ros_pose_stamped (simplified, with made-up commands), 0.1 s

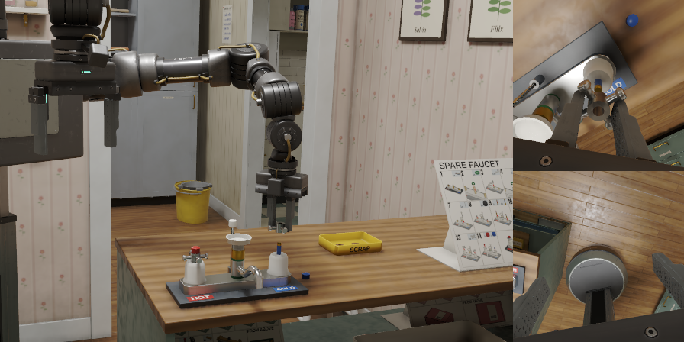R 600 -157 397, 0 0 -100, 0 -100 0, 110. L 547 414 151, 0 1 -100, 96 28 1, 30. Base. Camera 1433 -717 550, -64 75 -19, 76 65 4
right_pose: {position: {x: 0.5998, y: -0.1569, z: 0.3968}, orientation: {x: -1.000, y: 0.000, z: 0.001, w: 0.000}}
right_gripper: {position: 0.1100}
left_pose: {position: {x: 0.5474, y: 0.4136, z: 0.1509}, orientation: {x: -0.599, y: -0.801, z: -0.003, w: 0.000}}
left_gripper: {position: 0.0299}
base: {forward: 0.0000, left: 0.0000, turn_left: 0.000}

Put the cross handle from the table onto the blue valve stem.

right_pose: {position: {x: 0.5993, y: -0.1566, z: 0.3972}, orientation: {x: -1.000, y: 0.000, z: 0.000, w: 0.000}}
left_pose: {position: {x: 0.5470, y: 0.4146, z: 0.1457}, orientation: {x: -0.599, y: -0.801, z: -0.004, w: 0.000}}
left_gripper: {position: 0.0222}
